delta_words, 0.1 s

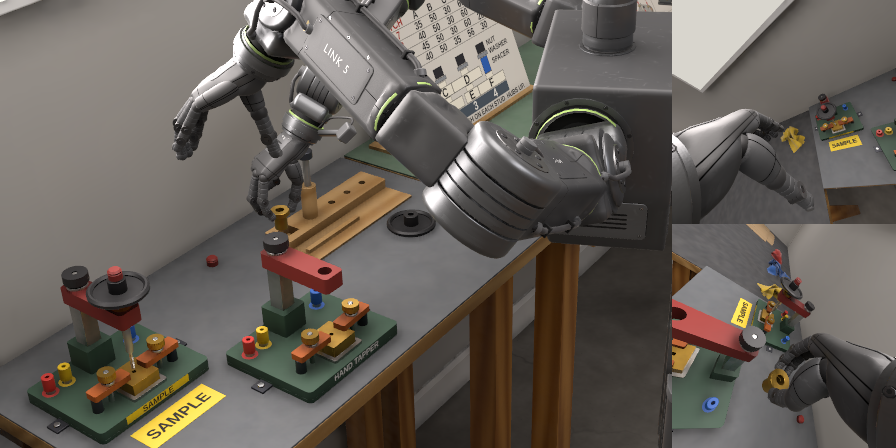R -141 824 1484, -1 100 0, -90 0 -44, 23, tips 12 21 104, 21 56 105, 5 57 105, -9 35 47, -18 35 43. L -152 538 1118, 0 100 0, 97 0 -26, 81, tips 13 10 103, 18 -89 104, 3 -90 105, -11 -90 102, -24 -88 86. Base. Camera 1010, -3 50 87, 100 7 0

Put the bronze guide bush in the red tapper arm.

R right 30 up 33 near 58 ccw 12 close 15t502516496i498491498m500494497r500500500l500500500 L right 0 B500500500
